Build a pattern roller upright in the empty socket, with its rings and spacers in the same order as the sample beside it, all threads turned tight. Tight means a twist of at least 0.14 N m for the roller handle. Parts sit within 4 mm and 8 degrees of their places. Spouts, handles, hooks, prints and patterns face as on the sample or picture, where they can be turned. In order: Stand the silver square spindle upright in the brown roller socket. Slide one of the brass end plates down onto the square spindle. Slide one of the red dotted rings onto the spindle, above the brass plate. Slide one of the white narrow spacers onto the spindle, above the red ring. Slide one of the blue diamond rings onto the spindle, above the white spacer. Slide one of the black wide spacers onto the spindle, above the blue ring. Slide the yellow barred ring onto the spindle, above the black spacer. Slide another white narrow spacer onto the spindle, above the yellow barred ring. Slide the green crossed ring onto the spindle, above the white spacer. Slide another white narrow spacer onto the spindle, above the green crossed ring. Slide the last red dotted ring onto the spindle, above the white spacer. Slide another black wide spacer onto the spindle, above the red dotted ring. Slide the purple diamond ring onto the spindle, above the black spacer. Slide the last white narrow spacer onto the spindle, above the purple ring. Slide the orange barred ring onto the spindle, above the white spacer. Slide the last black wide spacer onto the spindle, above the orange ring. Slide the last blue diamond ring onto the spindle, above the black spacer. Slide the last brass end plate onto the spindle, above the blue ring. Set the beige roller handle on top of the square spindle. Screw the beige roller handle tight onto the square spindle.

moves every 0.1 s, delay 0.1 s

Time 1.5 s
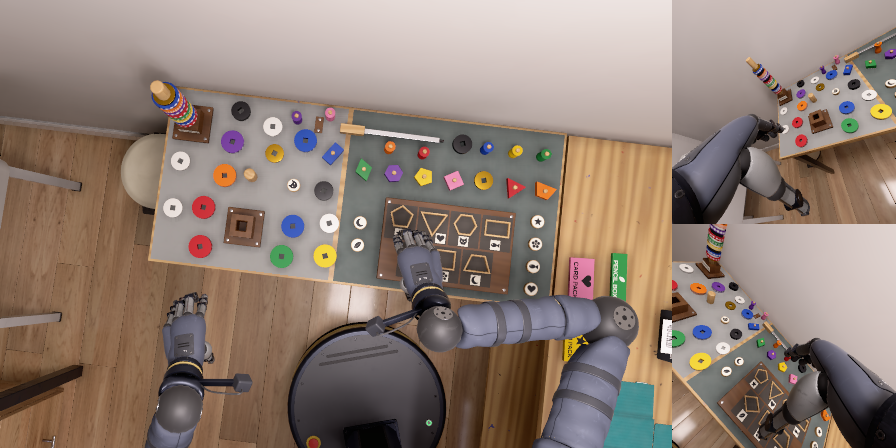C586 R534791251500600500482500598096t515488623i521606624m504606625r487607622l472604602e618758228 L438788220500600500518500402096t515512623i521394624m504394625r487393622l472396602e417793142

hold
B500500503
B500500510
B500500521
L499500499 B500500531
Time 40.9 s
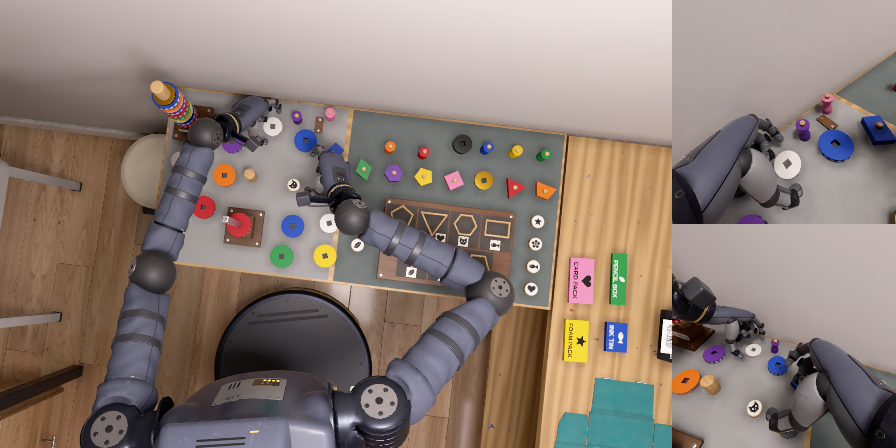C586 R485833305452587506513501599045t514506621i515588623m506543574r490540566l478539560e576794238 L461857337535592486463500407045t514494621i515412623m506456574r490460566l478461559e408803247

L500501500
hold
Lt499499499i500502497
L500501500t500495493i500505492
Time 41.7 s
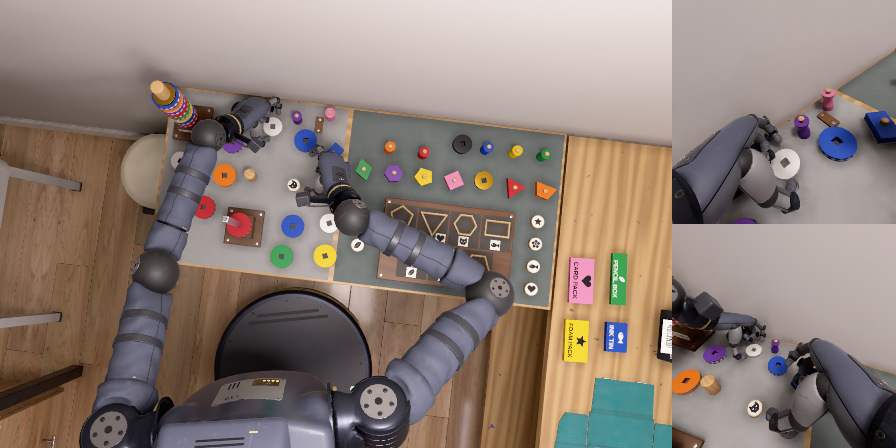C586 R485833305452587506513501599045t514506621i515588623m506543574r490540566l478539560e576794238 L461860337535593486463500407036t515488612i515419613m506456574r490460566l478461559e409802248

L500510499t501495495i501504496e504498502
L500505500500500500500t500495498i500504499e503497502
L500502500t500495499i500504499e502497502
Lt500499500i500501500e501499501
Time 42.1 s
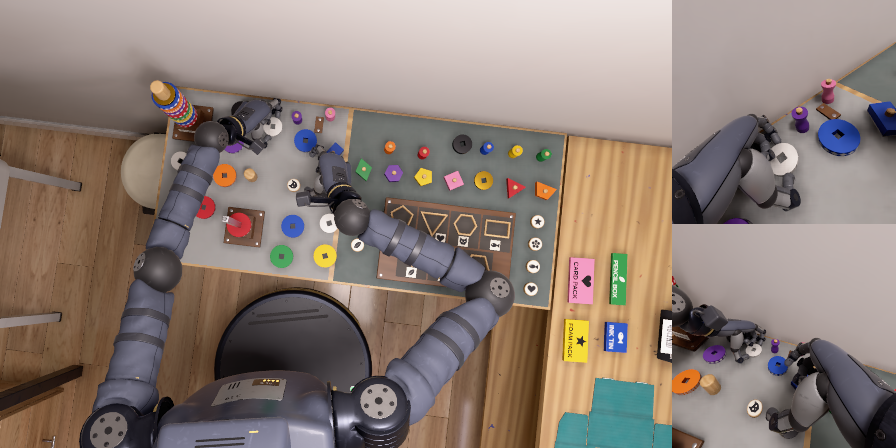C586 R485833305452587506513501599045t514506621i515588623m506543574r490540566l478539560e576794238 L461864337535593486463500407027t516482607i516424608m506456574r490460566l478461559e410800248

Lt500496500i500504499m500500499r500500499l501500499
Lt500493499i501507498m500500497r500500497l501500497
Lt500491498i501509497
Lm500500497r500500497
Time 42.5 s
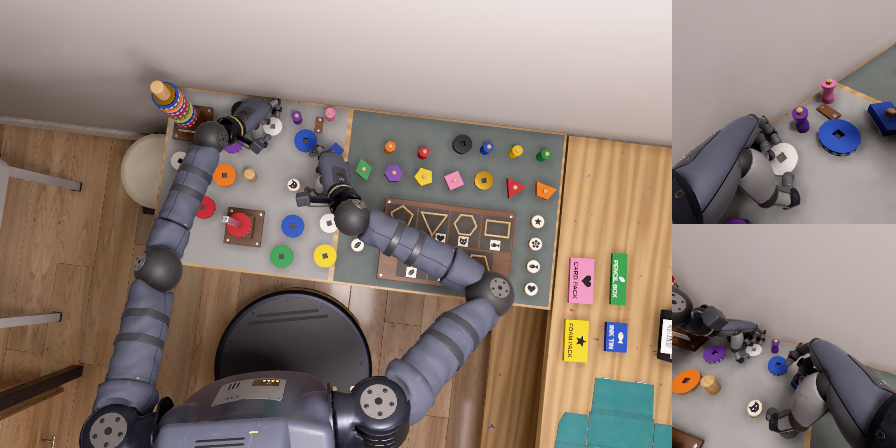C586 R485833305452587506513501599045t514506621i515588623m506543574r490540566l478539560e576794238 L461864337535593486463500407026t516482607i516425607m506456572r490460564l479461558e410800248

Lt501491498i501509498m500500497r500500497l500500498
Rt501499501i500502502 L499500500m500500497l500500498
R503504504t503497503i500503503 L499491500m500500497r500500497l501499498
R506510509500500498500t504498503 L499480498m500500497r500500497l501499498e477501500
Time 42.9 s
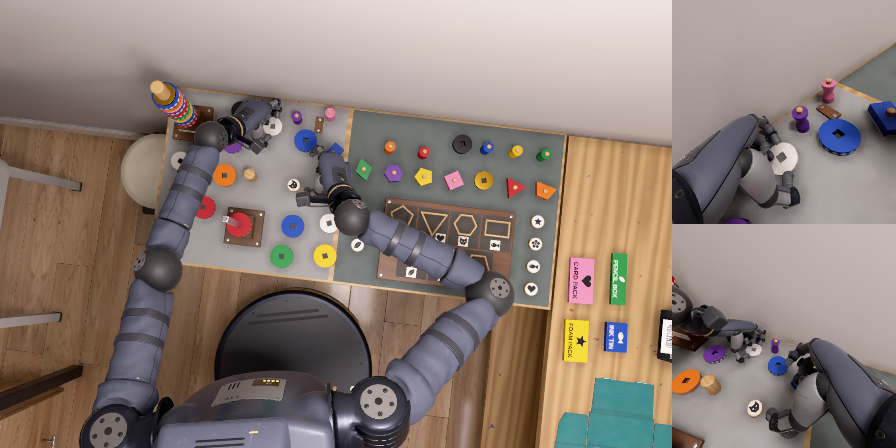C586 R485833305452587506513501599047t514505622i515590624m506543574r490540566l478539560e576794238 L461864337535593486463500407026t516481607i516425607m506456568r490460561l479460555e409801248

R507519515500500497500t502498502 L496468492500501500500e463500499
R507526521500500497500t499500501 L494460484m500500497r500499497l500500498
R503530526500500496500t498500500 L492456478
R498531530500500495500e479508515 L492455474
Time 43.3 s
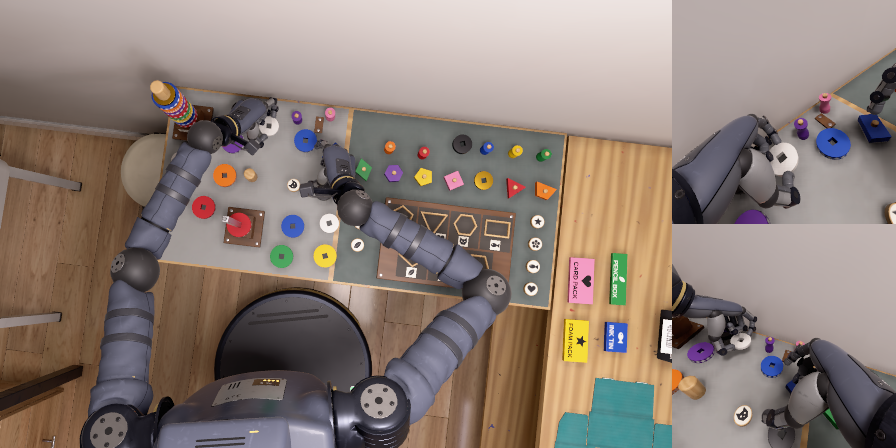C586 R488843313456589505513501599050t516503625i515591626m506543574r490540566l478539560e572797241 L459849332534593486462500407026t516481607i516425608m506456565r491459558l479460552e391801246

R490527530500500495500 L491455473m500499498r499499499l500499499e467498492
R483522529500500496500 L491456472499501499500
R482516523500500497500 L491457471499502499500
R486509516 L491456470t500491498r500498499l500499499
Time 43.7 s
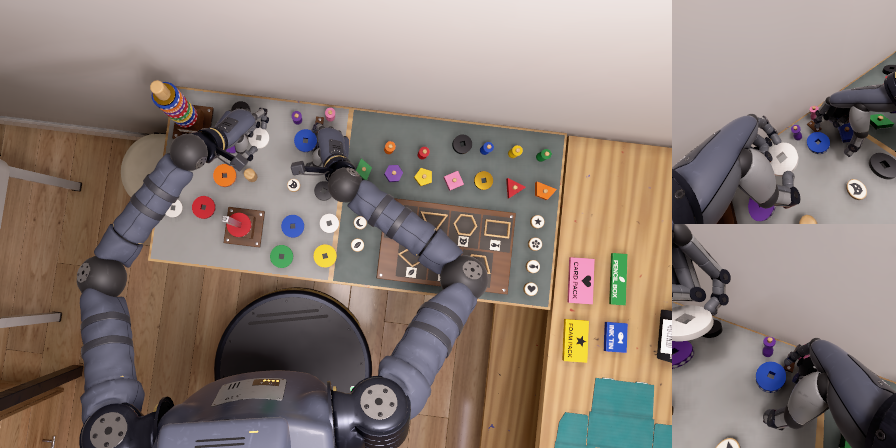C586 R483854325461592504513501599049t515503624i515591626m506543574r490540566l478539560e560800248 L455830320535593486462500408026t517481607i516425608m506455563r490458556l479459551e377800242

R492505508501500499500 L492457469500501500500
L492458468
L492459467499501500500
L492460466
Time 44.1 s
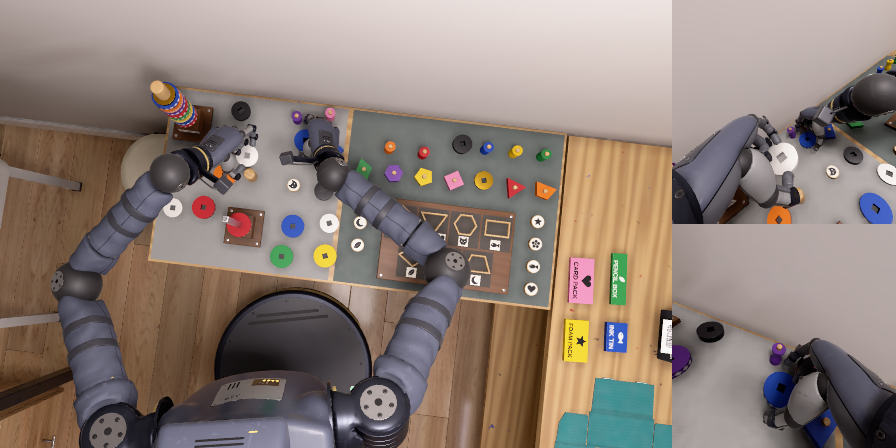C586 R480856329463593505512500599049t515503624i515591626m506543574r490540566l478539560e557801250 L452812306534593486461501408026t516481607i516425608m506455562r490457556l478458551e368795240

L492463463
L491465461
L490472458500501500500
L489481457
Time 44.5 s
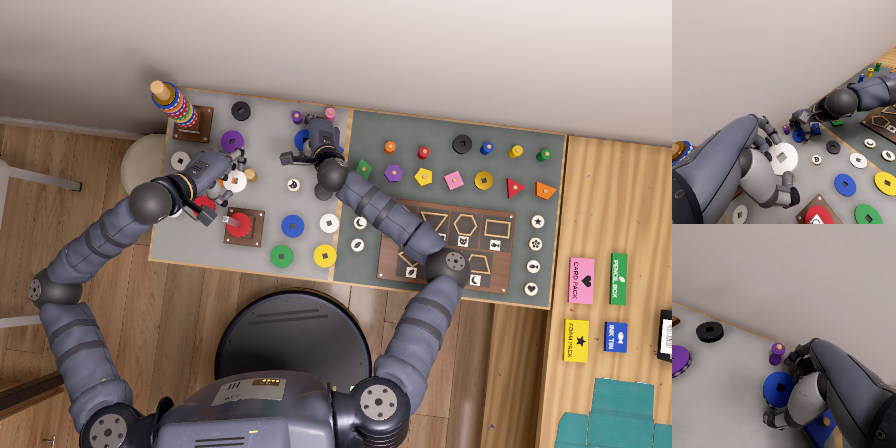C586 R480856328463593505513500599049t515503624i515591626m506543574r490540566l478539560e557801250 L448795286534593486461500408026t516481607i516425608m506455562r490457556l478458551e360791236

L491493463499501500500e482497487
L493502473
L496504486
hold
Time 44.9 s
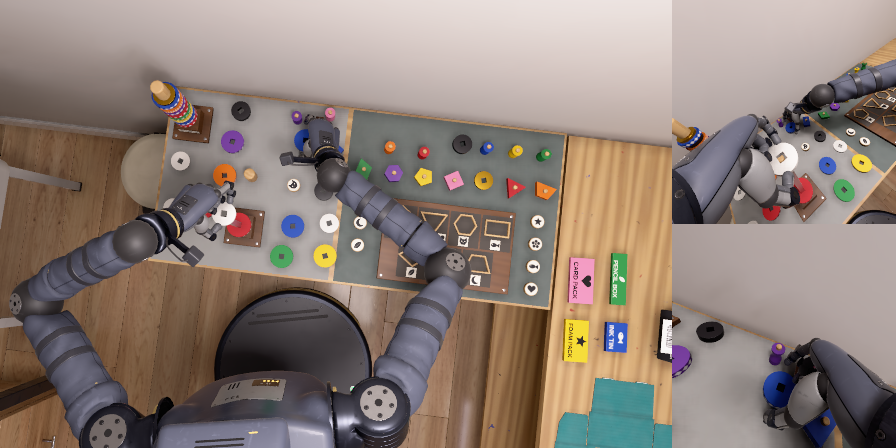C586 R480856328463593505513500599049t515503624i515591626m506543574r490540566l478539560e557801250 L445795274534593485460500408026t516481607i516425608m506455562r490457556l478458551e354791231

hold
hold
hold
R500507500500501500500t500503498i500496495 L500508500
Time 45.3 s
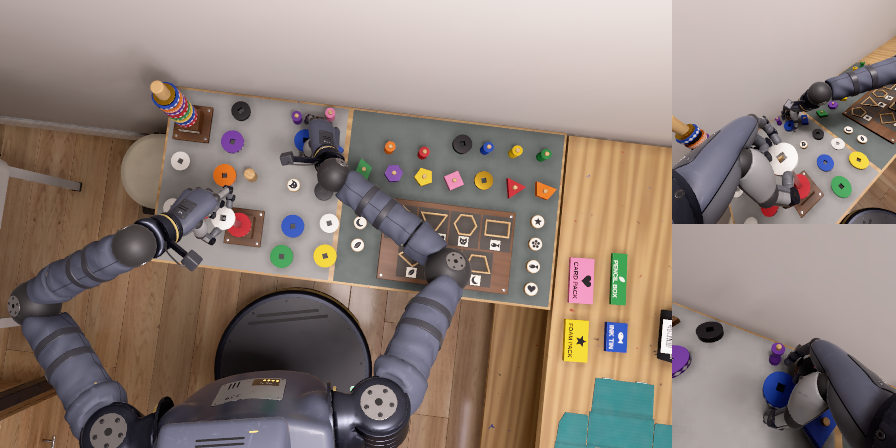C586 R480856328463593505513500599049t515503624i515591626m506543574r490540566l478539560e557801250 L445795274534593485460500408026t516481607i516425608m506455562r490457556l478458551e354791231

R500515500t500506492 L500517500499499500500
R500516499i500495492 L500522501
R500511500500501500500t500502494i500496493 L500526500
R500508500t500505491i500495493 L500536500
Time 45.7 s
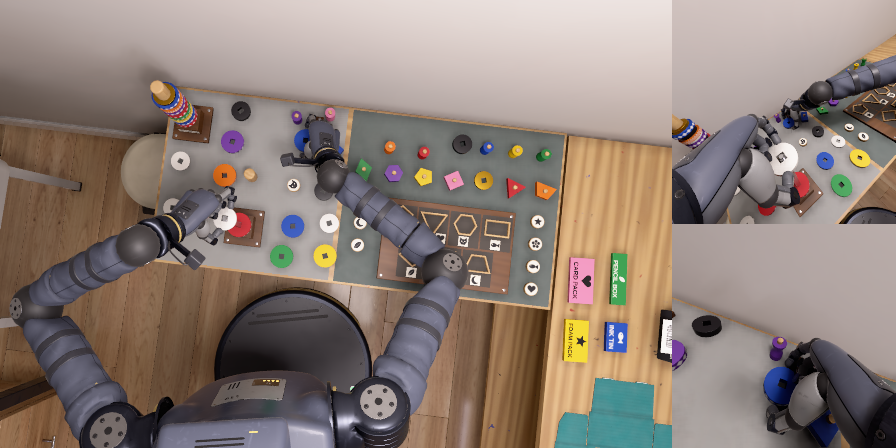C586 R480861329462593505514500599041t516508617i515585618m506543574r490540566l478539560e555804249 L445802274534593484461499408026t516481607i516425608m506455562r490457556l478458551e353796228

R500507500t500507491i500496492 L499545500
Ri501496493 L499551501
Rt499502499i500498499 L500552501
Rt499503502i500496502m500500499r500500499l501500499 L501549499
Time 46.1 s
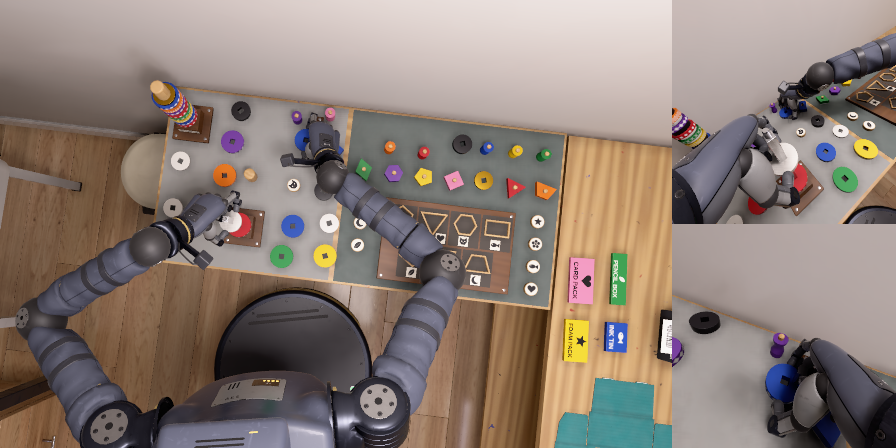C586 R480863329463593505514500599033t516514608i515581609m506543574r490540566l478539560e555804249 L445825274534593484460499408026t516481607i516425608m506455562r490457556l478458551e352805219

R500499499t500506501i501492502m500500497r500500497l501500497 L500544499
Rt501510500i502489500 L500533500
Rm500500497r500500497l501500497 L500523501
Rt501509498i501490498m500500497r500500497l501500497 L500511501
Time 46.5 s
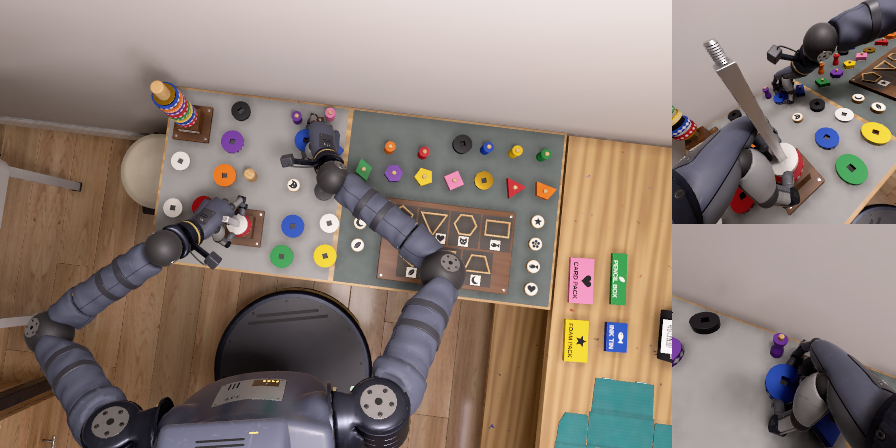C586 R480863328463593506514500599032t515514610i516580612m506544572r490540563l479539557e555804249 L445840274534593484460499408026t516481607i516425608m506455562r490457556l478458551e353811214

Rm500500497r500500497 L500503500
Rm500500497r500500497l500500498
Rm500500497r500500497l500500498
R500499500 Lt500493498i501507498
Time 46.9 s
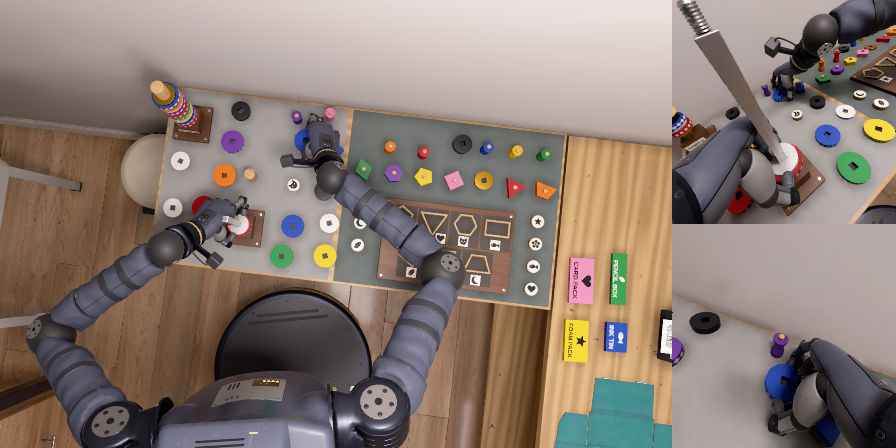C586 R480863328463593506514500599032t516515610i516580612m506544567r491540559l479539554e555804249 L445841274534593484460499408026t516481606i516425607m506455562r490457556l478458551e353811214

R500490499m500500497r499501498l500501498 L499500500t500498500i500502500
R499477499e506488504 L498498501500499500500t500501500i500499500
R498461497500499500500e509482506 L492494505500497500500t499502501i500498500
R496451493m500501498r500501499l500501499e511480506 L485489511500494500500t499503502i499497501
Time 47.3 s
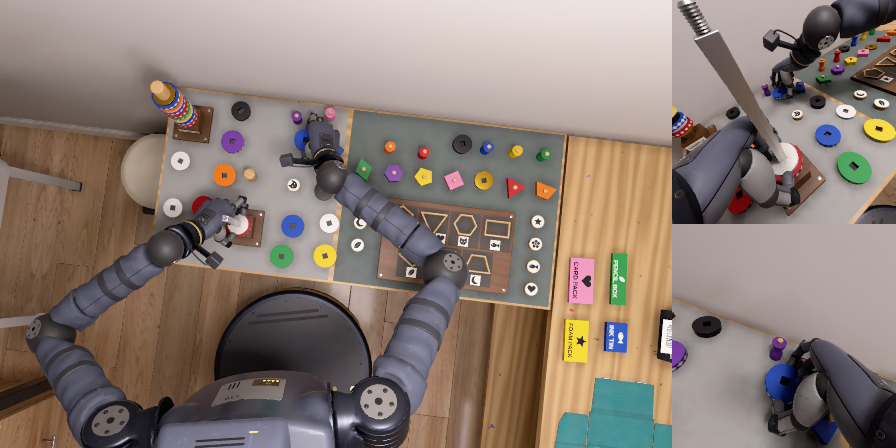C586 R480856328463593505514500599032t516514610i515579612m506544565r490541557l479540552e557800250 L444841274534593485461499408028t516482607i516423608m506455562r490457556l478458551e352810213

R494448489 L483480522500490500500t499504503i499496504e495489507
R491449485 L485473531500487500500t499508510i499494511m500501505r500502504l500502503
R489450481500499500500t501509499r500502499l500501499 L491470539500486500500t500508510i500496509m500501506l500501503
R487453478 L498472543500485500500t500506507i500495506m500500506r500502507l501502506
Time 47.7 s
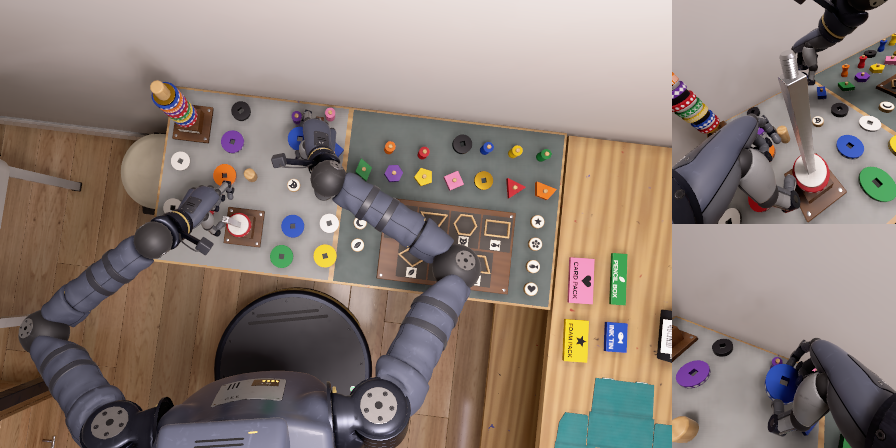C586 R476833322463593505514500599033t516514610i515579612m506545563r490541556l478541551e561792252 L437831286536593491477499403038t515489614i515417616m506456565r490458558l478459552e353806219

R484455475500499500500 L502476546500485500500t499502502m500500506r500500504l500501503
R481457472e495483510 L505481547501485501500m500500505r500500502l501502503
R479459471499499500500 L507488548501485501500t499500500m500501504r500500502l501501503
R477461469 L508495549501485500500t501500500
